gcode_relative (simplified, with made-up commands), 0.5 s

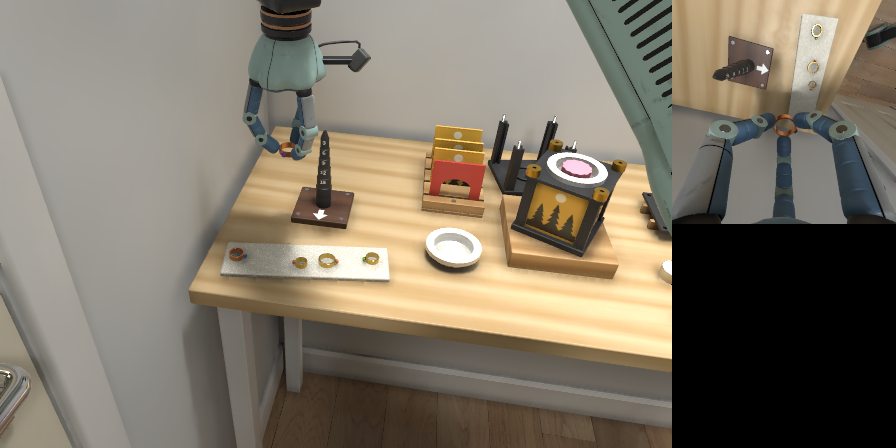R 566 20 171, 1 0 -100, -55 84 -1, 25, tips 0 -20 147, 18 11 147, -17 10 146. Base. Camera -27 324 546, 66 -43 -61, -52 -85 3

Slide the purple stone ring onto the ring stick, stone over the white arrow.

G91 G1 X39.4 Y-75.6 Z16.3 A0.0 B0.0 C14.3 S21.3
